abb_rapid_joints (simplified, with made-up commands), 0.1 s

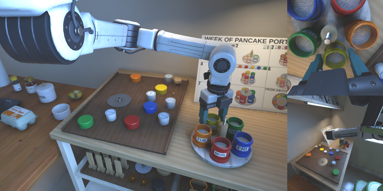R joints -8 74 100 97 -73 -83 52, 652 -310 63, 0 0 -100, -60 80 0, 66. Torso joints 506. Base. Camera 51 -287 531, 79 31 -54, 33 -94 -5
MoveAbsJ [-8.2,74.1,99.6,96.9,-72.9,-82.8,52.3], v10, fine, tool0;
g_MoveTo 65.6;
Set_torso [505.6];
Set_base [0.0,0.0,0.0];

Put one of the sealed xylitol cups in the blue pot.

g_MoveTo 70.6;
Set_base [0.2,0.0,0.0];
